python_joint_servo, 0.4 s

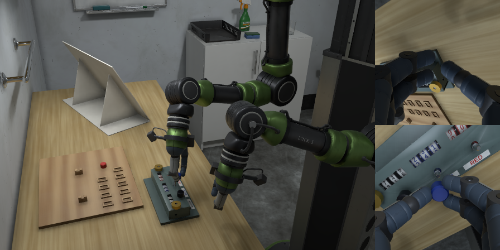R joints 9 -14 119 27 -79 134, 412 -231 85, -4 -3 -100, -79 -62 5, 9, tips 0 -14 144, 12 13 146, -12 12 146. L joints -36 3 107 -15 -94 -104, 420 -60 114, -15 -39 -91, 75 55 -36, 6, tips 0 12 145, 12 -11 146, -12 -11 147. Torso joints 669. Base. Camera 963 460 710, -57 -67 -47, -77 64 1
right.servo_j([0.160, -0.242, 2.081, 0.465, -1.386, 2.334])
right.gripper.move(0.009)
right.move_thumb(0.000, -0.014, 0.144)
right.move_index(0.012, 0.013, 0.146)
right.move_middle(-0.012, 0.012, 0.146)
left.servo_j([-0.627, 0.060, 1.865, -0.263, -1.643, -1.822])
left.gripper.move(0.006)
left.move_thumb(0.000, 0.012, 0.145)
left.move_index(0.012, -0.011, 0.146)
left.move_middle(-0.012, -0.011, 0.147)
torso.move(0.669)
base.move(0.000, 0.000, 0.000)

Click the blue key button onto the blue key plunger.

right.servo_j([0.174, -0.225, 2.040, 0.469, -1.378, 2.303])
right.gripper.move(0.000)
right.move_thumb(0.000, -0.005, 0.141)
right.move_index(0.012, 0.003, 0.142)
right.move_middle(-0.012, 0.004, 0.143)
left.move_thumb(0.000, 0.013, 0.145)
left.move_middle(-0.012, -0.010, 0.146)
